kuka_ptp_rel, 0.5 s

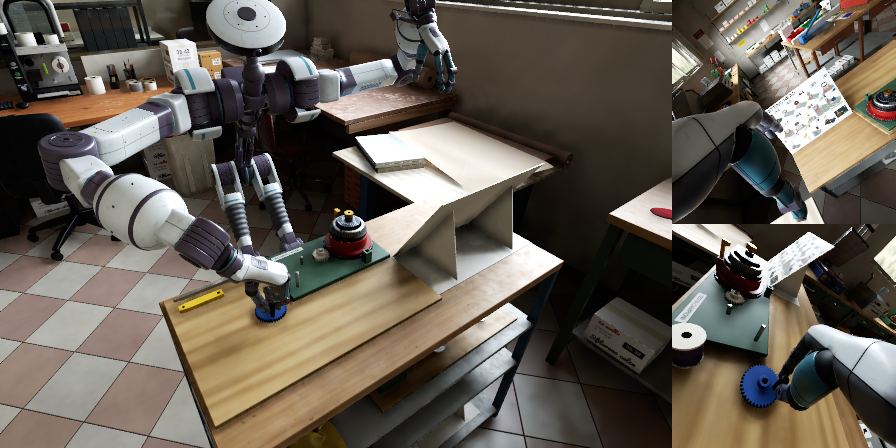R joints 123 50 -102 84 122 -54 -52, 815 -234 61, 1 1 -100, 29 96 1, 0, tips 21 43 153, 25 73 155, 8 54 83. L joints 122 94 -47 123 97 -96 30, 477 483 424, 0 0 -100, -100 0 0, 119, tips 21 14 152, 30 -130 154, 6 -130 154. Torso joints 391. Base. Camera 1467 -424 746, -72 41 -56, 49 87 0

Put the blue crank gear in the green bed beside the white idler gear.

R: PTP_REL {A1 7.23, A2 1.52, A3 -0.94, A4 3.53, A5 -1.54, A6 -1.23, A7 10.02}
R: SET_middle({middle_x 0.0, middle_y 2.1, middle_z -3.9})
L: PTP_REL {A1 0.21, A2 -0.23, A3 0.27, A4 -0.17, A5 0.05, A6 -0.37, A7 0.03}
SET_torso({t1 -2.3})
